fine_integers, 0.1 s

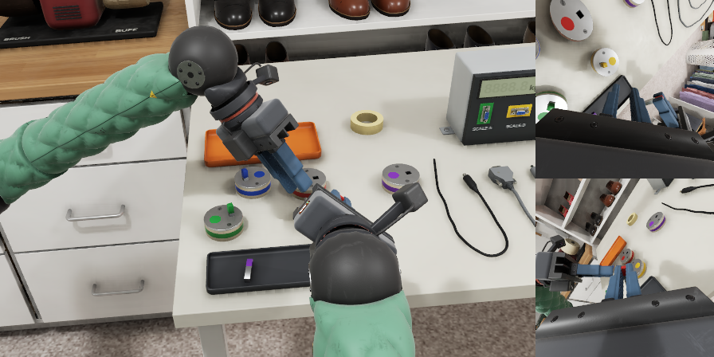R 583 594 118, -3 95 -32, 79 -18 -59, 7. L 527 657 106, 55 -15 -82, 62 -59 52, 20. Camera 552 13 585, -8 80 -59, 100 6 -5
58295,59433,11838,-17353,-8758,-5872,679,52715,65707,10583,24183,11553,6355,1979

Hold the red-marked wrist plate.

58846,59591,12869,-16349,-9639,-7188,7,52853,66938,10204,23455,13501,5534,1979
